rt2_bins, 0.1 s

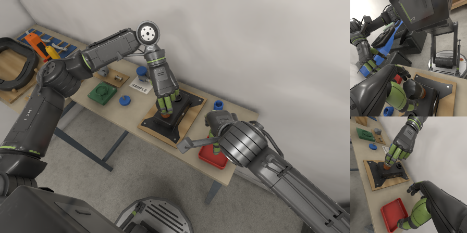R 434 -114 156, 1 0 -100, 82 57 0, 76, tips 15 1 125, 24 93 126, 6 92 125, -10 40 66, -21 39 59. L 479 92 141, 0 0 -100, 65 76 0, 61, tips 15 -9 124, 23 -85 126, 6 -85 125, -10 -40 66, -22 -39 60. Base. Camera 200 -170 664, 41 32 -85, 50 -86 -8

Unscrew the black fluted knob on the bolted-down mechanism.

0 128 128 128 128 128 128 53 128 128 128 128 128 128 128 128 128 128 128 128 128 128 128 128 128 128 128 128 128 91 128 128 128 128 128 128 128 128 128 128 128 128 128 128 128 128 128 128
